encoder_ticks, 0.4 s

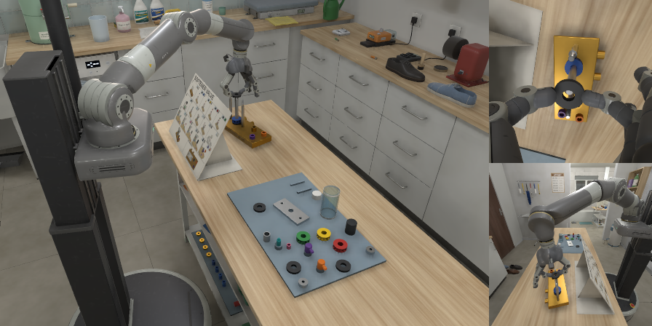R joints -55 68 -12 44 -10 87 -7, 511 580 174, -9 -2 -100, 89 46 -9, 32, tips 0 -30 159, 30 95 176, 0 25 160, -30 94 177. Torso joints 880. Base. Camera 268 -1061 936, 14 81 -57, 99 -17 0
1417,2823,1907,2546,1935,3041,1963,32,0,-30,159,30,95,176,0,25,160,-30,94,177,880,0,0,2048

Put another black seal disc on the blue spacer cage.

1422,2875,1918,2533,1953,2989,1982,17,0,-13,149,30,95,176,0,1,148,-30,95,176,880,0,0,2048
